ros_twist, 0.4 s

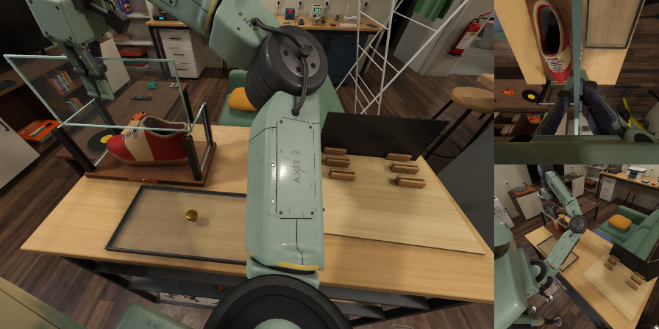R 481 436 288, -4 16 -99, -96 -26 0, 4. Base. Head 21 47. Camera 230 29 468, 64 25 -73, 36 -93 0

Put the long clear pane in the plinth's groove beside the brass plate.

twist: {linear: {x: -0.017, y: 0.037, z: -0.014}, angular: {x: 0.00, y: 0.00, z: 0.00}}
gripper: {position: 0.000}
cmd_vel: {linear: {x: 0.000, y: 0.000}, angular: {z: 0.000}}
head: {pan: 0.00, tilt: 0.00}
